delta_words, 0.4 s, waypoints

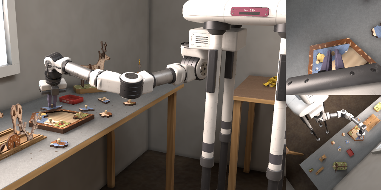R -410 472 1628, -16 94 31, 89 0 46, 10. Base. Camera 1385, 0 25 97, 100 -1 0

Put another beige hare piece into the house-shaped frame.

R right 1 down 11 away 1 tipaway 0 close 10 B500501500
